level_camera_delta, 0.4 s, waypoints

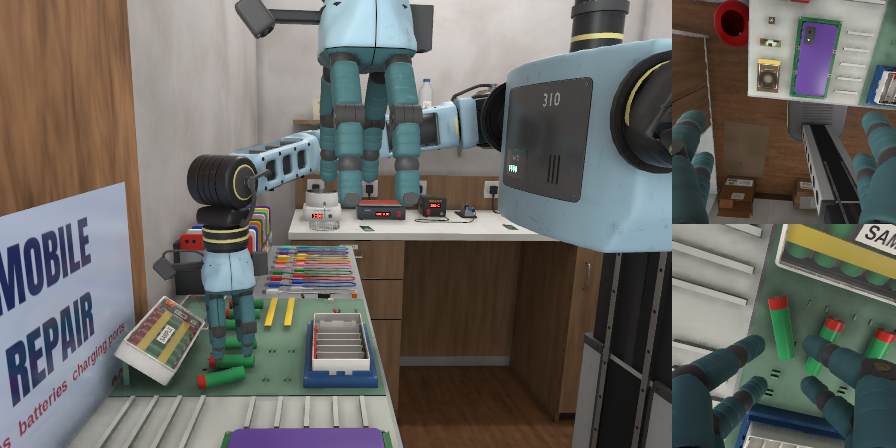R -140 291 615, 1 100 1, -33 -1 94, 27, tips 19 -21 131, 19 21 131, -19 21 131, -19 -22 131. L 20 37 371, 0 100 0, -12 0 99, 112, tips 19 66 131, 19 -66 131, -19 -66 131, -19 66 131. Base. Camera 351, 0 20 98, 100 -1 0

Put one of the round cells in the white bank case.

R485511495499484501501i500500500m500500500r500500500 L500500500 B500500500
